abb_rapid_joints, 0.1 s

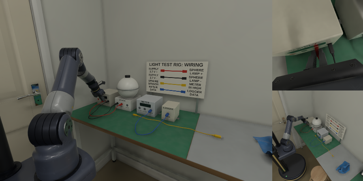R joints -36 50 64 -26 43 52, 620 331 62, 51 0 -86, 0 -100 -1, 11. Torso joints 433. Base. Camera -133 -486 412, 82 51 -24, 53 -85 -2
MoveAbsJ [-36.3,50.4,64.2,-25.7,42.9,52.0], vmax, fine, tool0;
g_MoveTo 10.6;
Set_torso [433.0];
Set_base [0.0,0.0,0.0];

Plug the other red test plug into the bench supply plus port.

MoveAbsJ [-36.3,50.3,64.4,-25.7,42.9,52.0], vmax, fine, tool0;
g_MoveTo 24.6;
Set_base [-0.2,0.0,0.0];
